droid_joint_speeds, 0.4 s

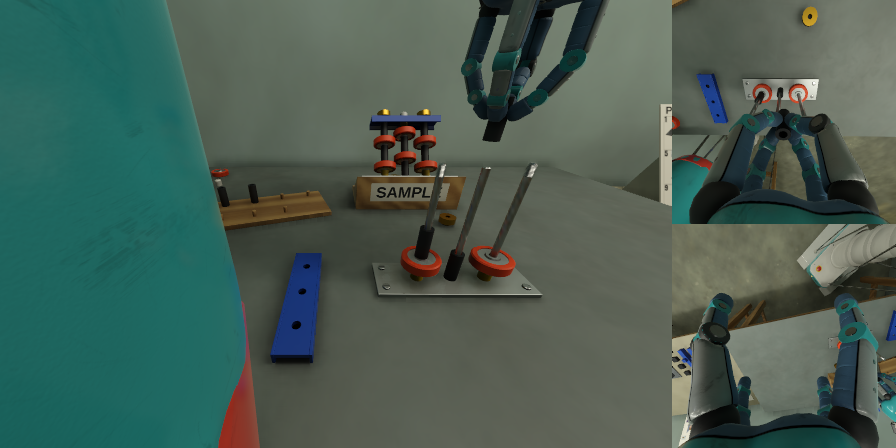R joints 123 57 -89 87 125 -98 -35, 447 -184 368, 0 0 -100, 0 100 0, 126, tips 0 -73 123, 72 0 123, 0 72 123, -72 0 123. L joints 115 64 -100 116 -65 75 79, 394 200 207, -1 1 -100, 98 22 -1, 9, tips 0 11 123, 12 0 123, 0 -12 123, -11 0 123. Torso joints 448. Base. Head 58 30. Camera 125 76 216, 46 74 -50, 85 -53 0

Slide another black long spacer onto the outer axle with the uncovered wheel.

[0.00, 0.00, 0.00, 0.00, 0.00, 0.00, 0.00, 0.00, 0.000, 0.000, 0.000, 0.000, 0.000, 0.000, 0.000, 0.000, 0.000, 0.000, 0.000, 0.000, -0.03, -0.29, 0.04, -0.20, 0.01, -0.03, 0.09, 1.00, 0.000, 0.000, 0.000, 0.000, 0.000, 0.000, 0.000, 0.000, 0.000, 0.000, 0.000, 0.000, 0.000, 0.000, 0.000, 0.000, 0.00, 0.00]
